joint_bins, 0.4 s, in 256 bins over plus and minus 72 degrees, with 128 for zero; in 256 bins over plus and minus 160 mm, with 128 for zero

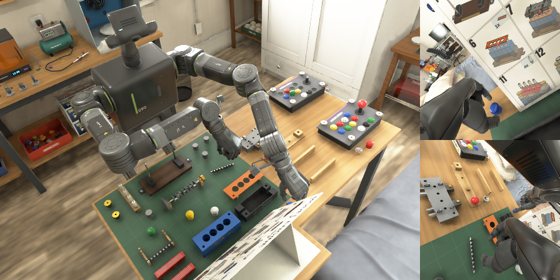R joints 103 9 -87 92 75 -80 55, 474 85 896, -21 -12 -97, 84 48 -24, 19, tips 14 23 124, 15 71 126, 6 43 74, -10 41 66, -22 39 60. L joints 101 14 -105 47 77 -51 43, 747 122 836, 1 0 -100, -100 0 -1, 22, tips 15 -21 124, 15 -72 126, 6 -43 74, -10 -40 66, -22 -39 60. Torso joints 194. Base. Camera 1076 -390 1735, -59 40 -70, 64 77 -10

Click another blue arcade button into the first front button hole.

128 128 128 128 128 128 128 50 128 128 128 128 128 128 128 128 128 128 128 128 128 128 128 127 128 128 128 127 129 128 59 128 128 128 128 128 128 128 128 128 128 128 128 128 128 128 128 128 128 128
